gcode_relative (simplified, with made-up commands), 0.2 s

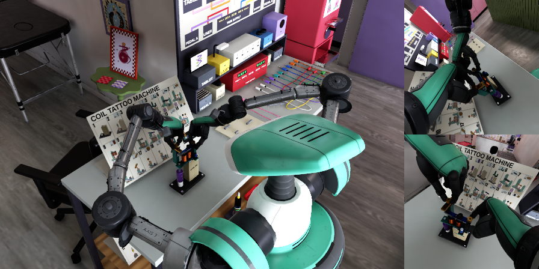R 467 -149 1062, 2 44 -90, 100 4 4, 3, tips 16 33 125, 16 58 126, 7 45 63, -10 43 56, -22 41 51. L 486 -73 1100, 0 -5 -100, 10 99 -5, 0, tips 18 -37 124, 16 -58 125, 6 -45 63, -10 -43 56, -22 -41 51. Base. Camera -223 566 1950, 51 -56 -65, -74 -67 0

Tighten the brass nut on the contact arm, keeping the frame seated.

T1 G91 G1 X0.0 Y0.0 Z0.0 A0.0 B0.0 C0.0 S0.0
T2 G91 G1 X0.0 Y0.0 Z0.0 A-0.2 B0.2 C-0.4 S0.0
T2 M100 (thumb) -1.1 0.5 0.8
